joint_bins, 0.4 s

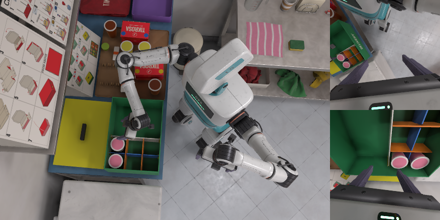R joints 103 25 -106 103 -106 91 -55, 520 -162 192, 35 -32 -88, 73 68 5, 90. L joints 161 52 -113 102 -41 115 -98, 298 273 494, 0 0 -100, -50 87 0, 128. Torso joints 397. Base. Camera 594 260 1836, -19 -22 -96, -80 60 3

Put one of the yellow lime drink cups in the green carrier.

140 185 126 190 141 133 160 184 128 127 128 127 128 129 128 255 127 128 128 128
